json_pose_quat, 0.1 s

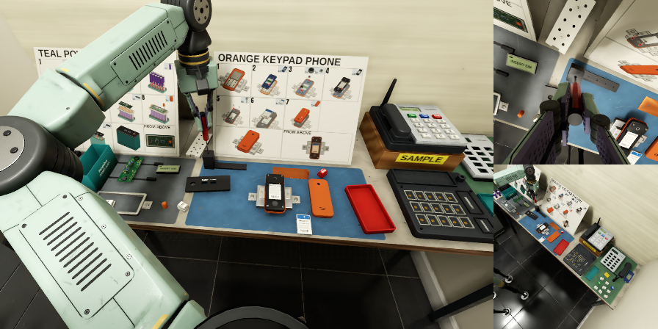R 741 148 963, 0 0 -100, 37 -93 0, 12. Base. Head 4 45. Camera 237 5 1320, 70 5 -71, 6 -100 0
{"arm": {"position": [0.741, 0.148, 0.963], "rotation": [0.002, -0.982, -0.188, 0.002], "gripper": 0.012}, "base": [0.000, 0.000, 0.000], "head": [0.065, 0.789]}

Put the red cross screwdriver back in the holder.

{"arm": {"position": [0.741, 0.148, 0.960], "gripper": 0.000}, "head": [0.062, 0.789]}
